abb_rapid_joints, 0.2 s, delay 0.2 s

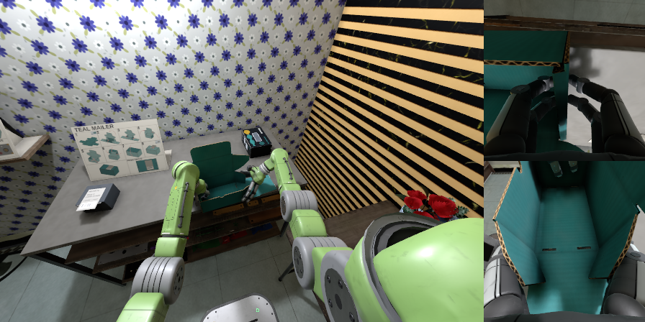R joints 16 28 34 20 89 -122 25, 598 -158 828, -2 76 -64, 100 3 0, 126, tips 19 -78 145, 18 80 143, -18 72 147, -18 -74 146. L joints -16 3 54 51 35 -112 -35, 601 52 847, 27 -5 -96, -3 100 -5, 5, tips 19 12 144, 18 -9 142, -18 -8 143, -18 12 144. Torso joints 673. Base. Camera 111 -24 1524, 69 -20 -70, -28 -96 0
T_ROB_R: MoveAbsJ [16.2,28.2,34.5,20.0,89.5,-122.1,24.9], vmax, fine, tool0;
T_ROB_R: g_MoveTo 126.1;
T_ROB_R: Set_thumb [18.6,-77.5,145.0];
T_ROB_R: Set_index [18.4,79.5,143.3];
T_ROB_R: Set_middle [-18.4,71.7,147.0];
T_ROB_R: Set_ring [-18.4,-74.0,146.3];
T_ROB_L: MoveAbsJ [-16.4,3.1,54.0,50.7,34.8,-112.2,-35.3], vmax, fine, tool0;
T_ROB_L: g_MoveTo 4.7;
T_ROB_L: Set_thumb [18.8,11.6,144.0];
T_ROB_L: Set_index [18.4,-9.0,141.7];
T_ROB_L: Set_middle [-18.4,-8.2,143.2];
T_ROB_L: Set_ring [-18.4,11.7,144.1];
Set_torso [673.4];
Set_base [0.0,0.0,0.0];

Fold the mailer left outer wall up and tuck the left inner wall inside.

T_ROB_R: MoveAbsJ [16.1,29.7,32.9,19.5,89.1,-121.5,24.4], vmax, fine, tool0;
T_ROB_R: Set_thumb [18.6,-77.9,145.1];
T_ROB_R: Set_index [18.4,80.0,143.1];
T_ROB_R: Set_middle [-18.4,70.8,147.5];
T_ROB_R: Set_ring [-18.4,-73.7,146.8];
T_ROB_L: MoveAbsJ [-17.4,4.9,50.9,48.9,30.8,-110.4,-36.1], vmax, fine, tool0;
T_ROB_L: g_MoveTo 0.0;
T_ROB_L: Set_thumb [18.8,-1.0,137.8];
T_ROB_L: Set_index [18.4,4.2,135.2];
T_ROB_L: Set_middle [-18.4,11.3,132.6];
T_ROB_L: Set_ring [-18.4,-10.4,132.8];
Set_base [0.0,-0.1,0.0];
